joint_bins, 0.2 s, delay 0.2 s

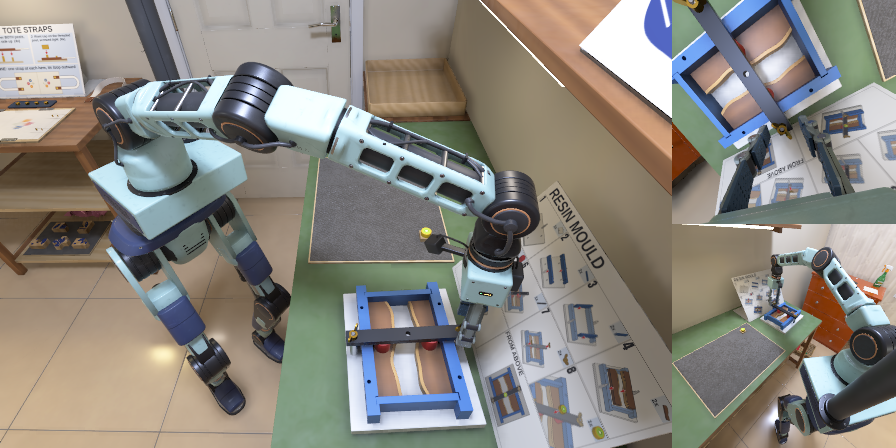R joints -4 69 29 45 -29 70 0, 693 169 111, 1 0 -100, -43 90 0, 52. Torso joints 405. Base. Camera 765 -234 709, -49 52 -70, 76 65 -4

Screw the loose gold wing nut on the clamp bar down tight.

128 130 131 125 126 131 102 17 128 128 128 128
